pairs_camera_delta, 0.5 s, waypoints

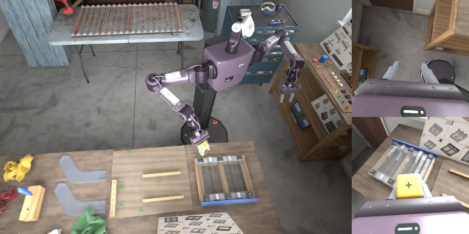R 181 209 1305, 38 87 31, -81 47 -35, 42. L 826 -125 1571, 4 84 55, -99 10 -8, 62. Base. Camera 1404, 2 -58 -82

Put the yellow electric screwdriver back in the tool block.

R: position x=+0 y=-17 z=-24 rotation rx=+0.6 ry=-1.2 rz=-2.4 grip=-10 | L: position x=-1 y=+0 z=-1 | base forward=+0 left=+0 turn_left=+0.0
